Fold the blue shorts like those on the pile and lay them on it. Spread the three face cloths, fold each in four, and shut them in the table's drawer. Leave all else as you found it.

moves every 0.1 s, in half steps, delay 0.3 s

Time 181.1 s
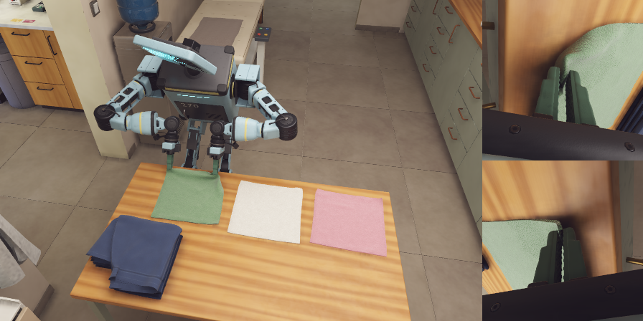C544 R416801546491583445514555582004e344749579 L471799537490583445486444418009e552744557

R500496504503500499500 L503496504503500499500
R498490504504500500504 L501494503504500500503
R496476503510500498500 L504482502512500499500e501480503
R495460502515500497503 L504472500517500498503e504468502
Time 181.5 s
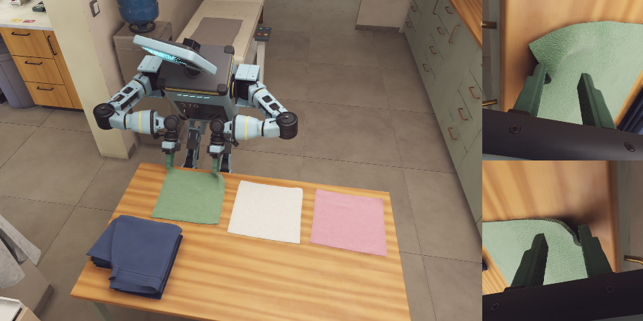C544 R416799547491585448514553584035e344747579 L472797537491585447486447417036e553742557

R496450503520500497500 L506464501520498497500
R497446501521498498500 L506460501520498497500
R500448496521498498500 L509458496521498498500
R502454488522496496500 L513460493522496496500
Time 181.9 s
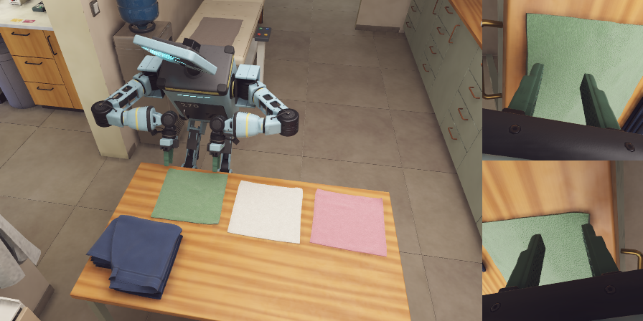C544 R415793548492589455515545588042e343743580 L472792538492589456485455412042e553738557

R504458479522496496500 L515460488522496496500
R504462475522496496500 L516460481521496498500
R504470475517496498500 L515466483519496498500
R504478479513498497500 L511474488514498498500
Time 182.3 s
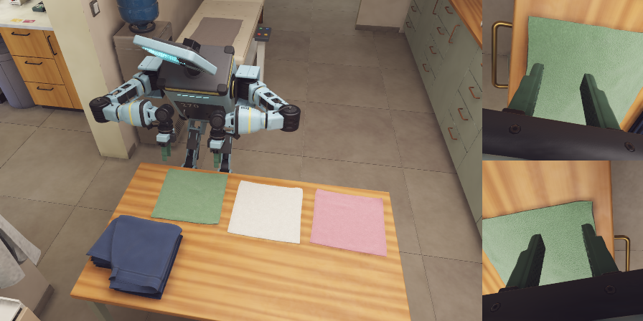C544 R415783546495595469514532594042e343737580 L474784537495595469486468406042e554733558

R501488489 L506486492
R500496496502500501500
R500500500
hold
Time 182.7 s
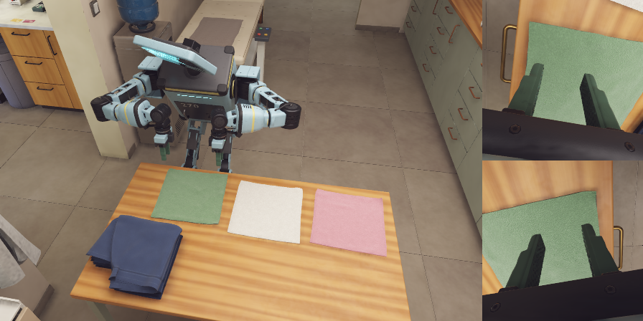C544 R416776541498598483512517598042e346734578 L478776533497598483488483402042e554730558

hold
hold
B504502500
B514508502
R502502496 B527516505
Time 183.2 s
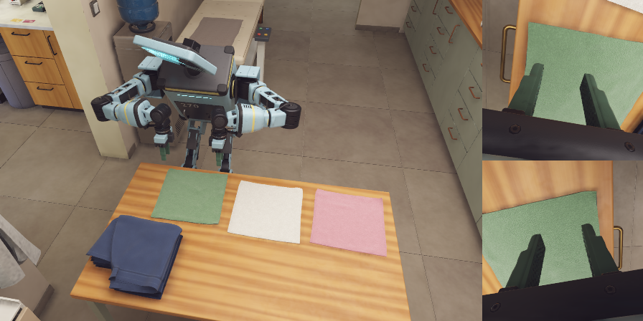C544 R416776541497599483512517598042e346734578 L478776533498598483488482402042e554729558

B538522508
B542525509
L501502498 B537522507
B527516505
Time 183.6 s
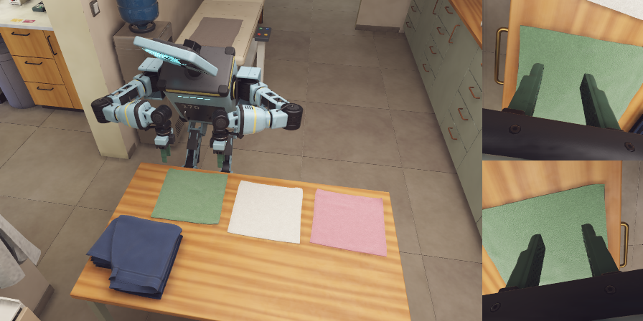C544 R418775535498598482512518598042e349734571 L481776528498598482488482402042e557729553

B513508503
hold
hold
hold
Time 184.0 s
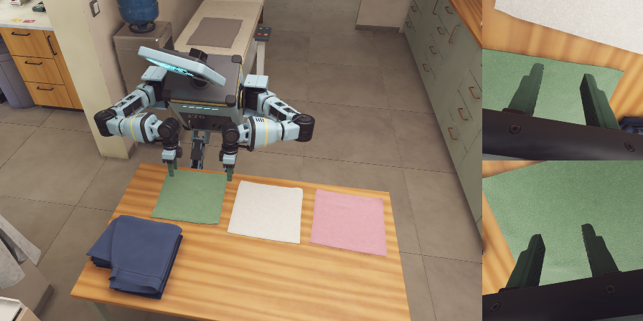C544 R428776517498599483510517598042e358734551 L490777510498598483491483402042e566730538

hold
hold
hold
hold
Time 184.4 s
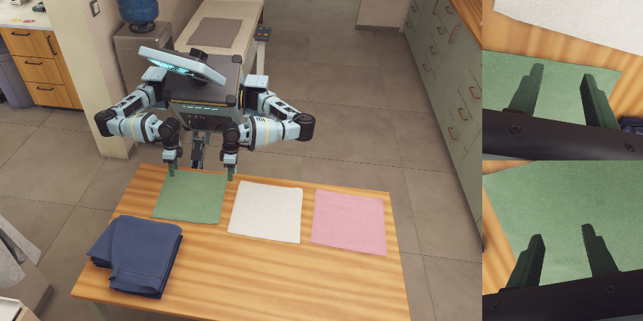C544 R429776516498598483509517598042e358734550 L491776510498598482491482402042e566730537

R494504490503504499500 L495504488502498501500
R488510476503508499500 L489508474504494500500
R480514460505512498500 L483514460504490500500
R475518453506514497500 L477518450506488501500
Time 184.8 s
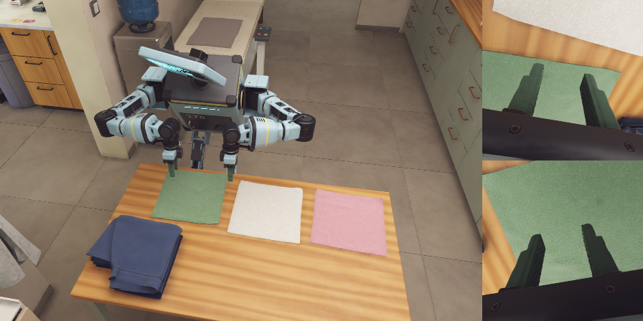C544 R429776516498598483509517598042e358734550 L491776510498598482491482402042e566730537

R472520450506516497500 L476518447507486499500
R471518447507516499500 L475518444507486499500
R473518448507516499500 L475518444506486501500
R475520449505516498500 L477518445506486501500
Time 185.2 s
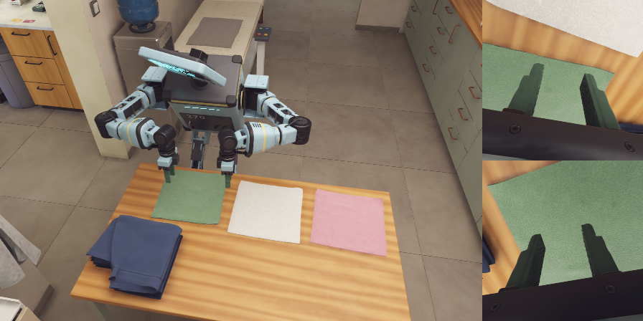C544 R425779508498599487518513598042e358736550 L487779501499599486498486401042e561731533

R472520450506516497500 L476518447506486501500
R472518450506516497497 L476518447506486501497
R475518449505516498500 L474518446506486501500
R477518450505516498500 L476516447506488501500
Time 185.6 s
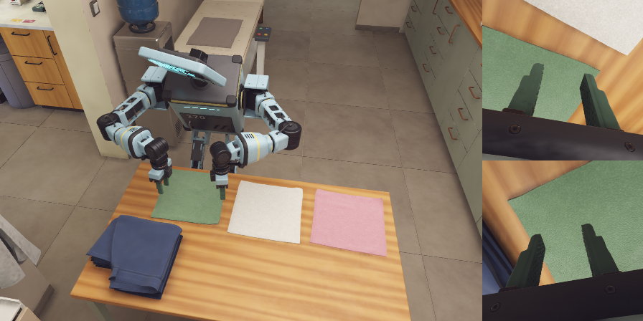C544 R419783496498600493530508595042e361738549 L482783489500600492508492401042e550733528

R481514459505512498500 L481514459506490501500
R485510472503508499500 L486510470504492500500
R491506486 L492504485
R497502496500502500500
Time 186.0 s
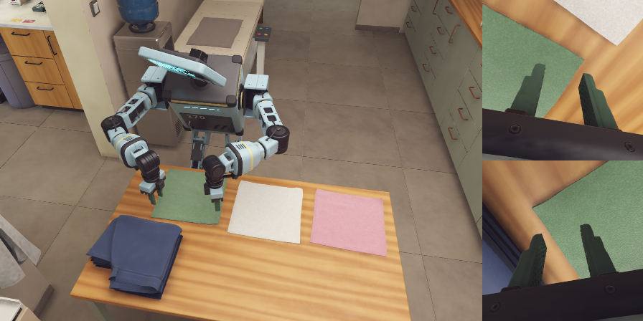C544 R413787485500600498542502591039e366740547 L476787477500600498519498402039e537735525

hold
hold
hold
hold
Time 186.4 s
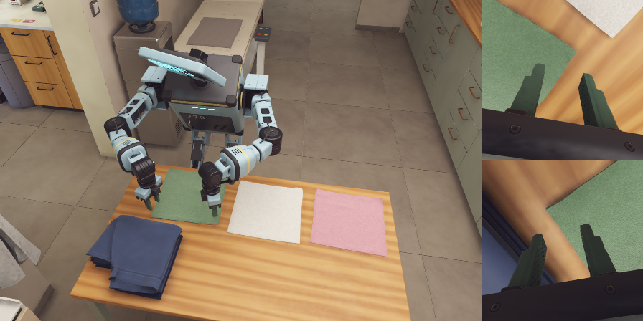C544 R411789481500600500545500589039e369740546 L474788473500600500522500402039e532736524

R496506498 L501506498
R493514496503500499500 L502514496502500501500
R491524495505500498500 L503524495505498503500
R489530494506498497500 L501530494508498502500
R490532497506498497500 L501532494506500501500
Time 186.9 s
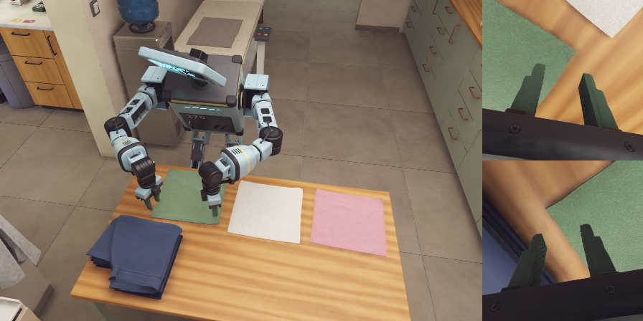C544 R411789481500600500545500589039e369740546 L475789473500600500522500402039e532736524

R492532498506500497500 L502532496506500501500
R495532497506500497500 L501532498505498503500
R498532499 L500534500505498503500
R500534500503498499500 L501534498
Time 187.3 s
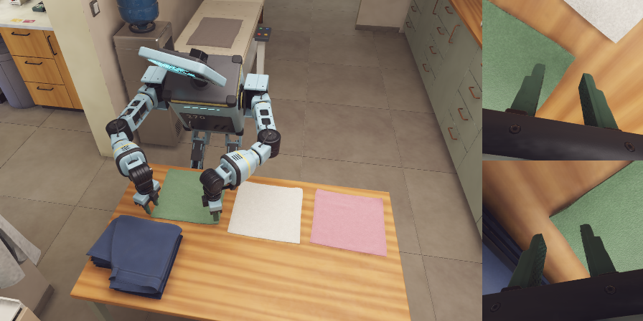C544 R409794480502600504545496589039e370744545 L475794472499600504523504403039e530740523

R500532500 L500532500
R500526500500500500500 L500526500
R499520502 L500518500
R498510499 L500510500
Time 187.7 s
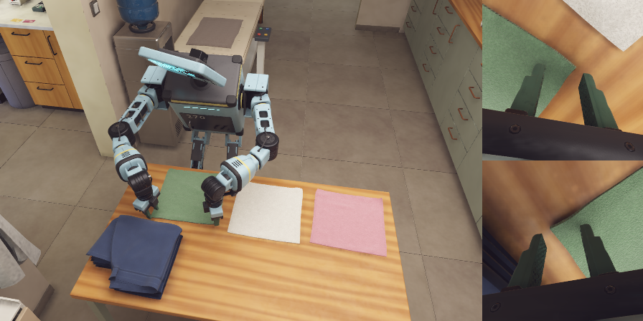C544 R408801480504600508544491589039e372747545 L475801472498600508524509403039e529744523

R498504499
hold
hold
R499504502500500500496 L499502502500500500496
